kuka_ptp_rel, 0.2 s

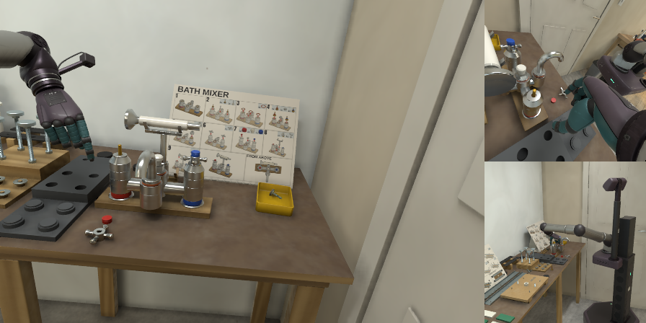R joints -66 67 -75 62 24 104 132, 528 206 153, 19 -18 -96, -56 -82 4, 47, tips 15 5 124, 15 89 126, 6 43 74, -10 40 66, -22 39 59. Torso joints 604. Base. Camera 35 -284 407, 90 23 -36, 29 -95 12

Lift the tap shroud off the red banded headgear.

PTP_REL {A1 6.07, A2 0.91, A3 0.96, A4 -5.10, A5 0.38, A6 1.26, A7 -0.45}
GRIP(46.2)
